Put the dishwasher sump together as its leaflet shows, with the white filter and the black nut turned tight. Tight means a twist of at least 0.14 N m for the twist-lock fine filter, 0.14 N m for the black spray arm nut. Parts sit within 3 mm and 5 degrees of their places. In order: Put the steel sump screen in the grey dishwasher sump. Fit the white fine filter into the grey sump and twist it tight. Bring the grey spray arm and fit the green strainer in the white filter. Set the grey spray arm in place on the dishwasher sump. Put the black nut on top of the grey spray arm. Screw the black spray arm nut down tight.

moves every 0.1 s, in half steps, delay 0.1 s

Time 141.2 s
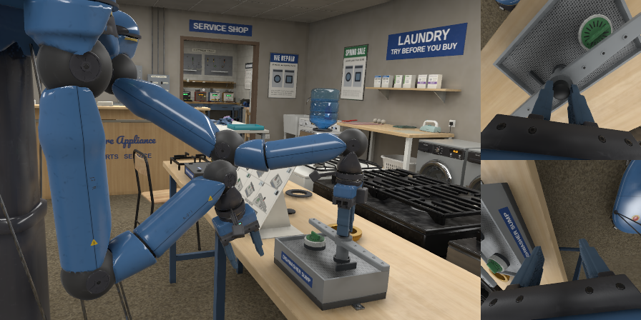C511 R508603469529593524412536470060e434585411 L570591486501600500559500581027e492540501

L496500505501600502500
L496500505500600500500
L496500505500600500500
L498500507502600499500
L499500506502594499500
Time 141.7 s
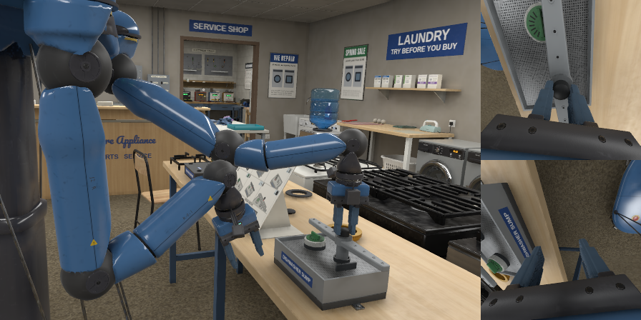C511 R508603469530593524412536470060e434585411 L570591486500600499600500497027e492540501

L499500506502584499500
L499500506502572499500
L499500506500558500500
L498500504500544500500
L498500504500534500500
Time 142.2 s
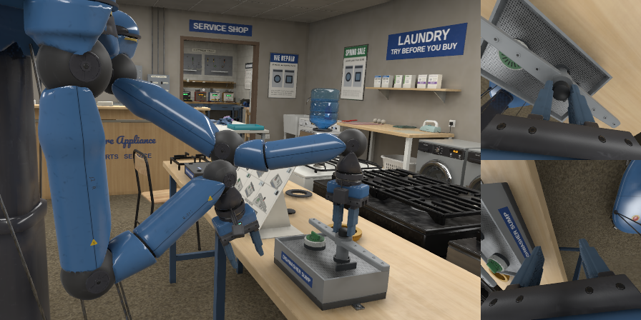C511 R508603469530593524412536470060e434585411 L570591486500600499572499431028e492540501

L497500502501522502500
L497500502
hold
hold
L498498501500500500500
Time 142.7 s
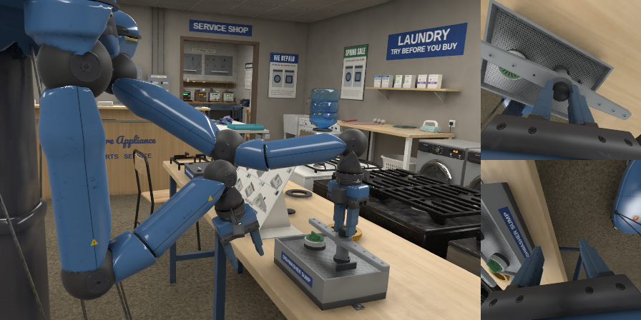C511 R508603469529593524412536470060e434585411 L571591486500600499560499420028e492540502

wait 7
L498498501500500500515
hold
L496498501500502500500
hold
hold
hold
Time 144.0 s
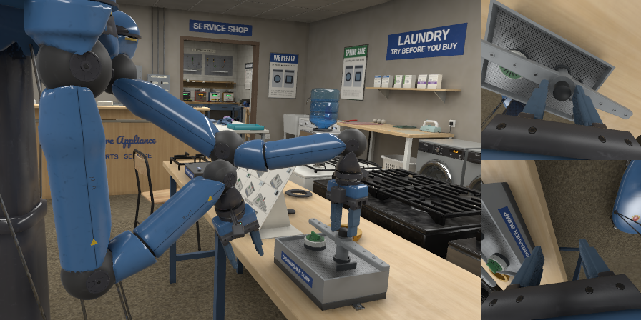C511 R508603469530593524412536470060e434585411 L570591487500600499560499420043e492541502

hold
hold
L498482501
L494464502500498497517
L478462504498492491500
L460470507497484485500
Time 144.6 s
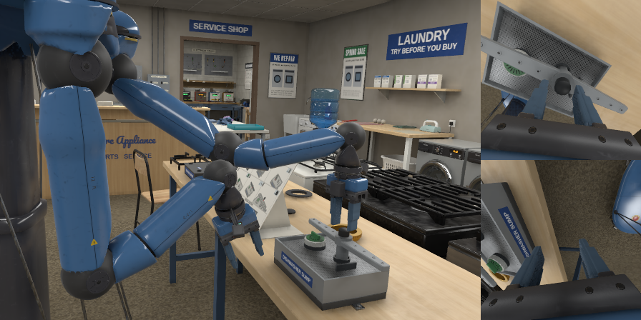C511 R508603469529593524412536470060e434585411 L569586487502600499561498421043e491541502

L446482510496480481500
L435494513493476478500
L428502513491474474500
L428504513489474476500
L438510511489476478500
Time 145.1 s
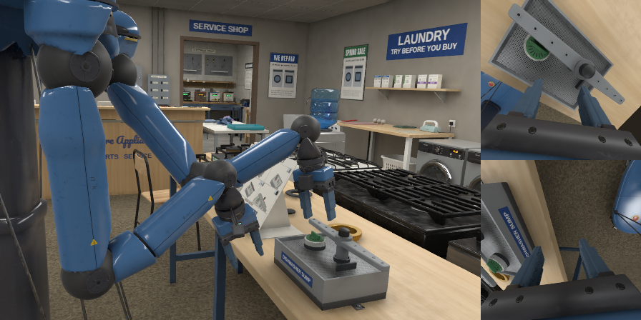C511 R508603469529593524412536470060e434585411 L553583490524597496574479436060e473563505

L453516510489478478500
L470520507490482483500
L487522502492486489500
L497516500495492494500
L500508500
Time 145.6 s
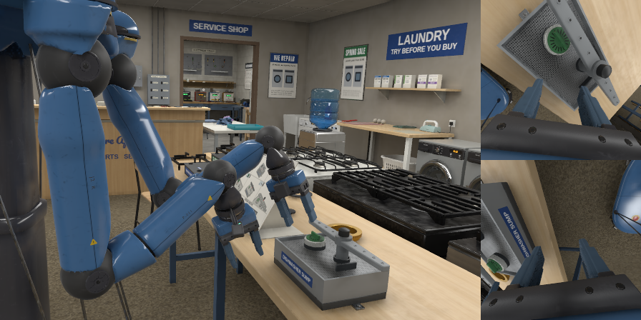C511 R508603469530593524412536470060e434585411 L543587492541591493579461452060e454576509

L500502500
hold
hold
hold
hold
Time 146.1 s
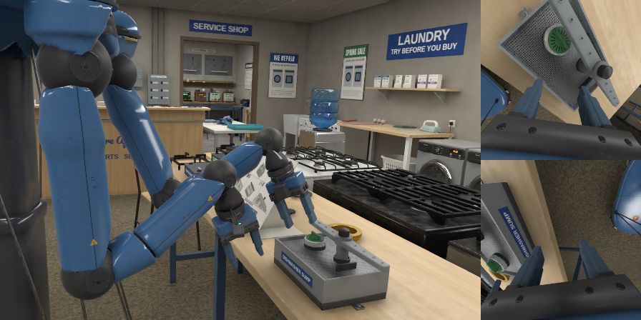C511 R508603469530593524412536470060e434585411 L544588492541591493578460452060e453577509

hold
hold
hold
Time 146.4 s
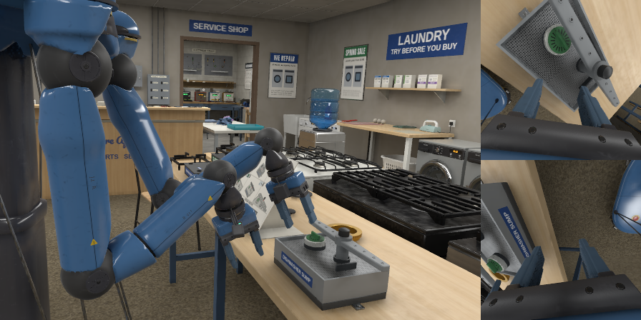C511 R508603469530593524412536470060e434585411 L544588492541591493579460452060e453577509

hold
hold
hold
hold
hold
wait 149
done
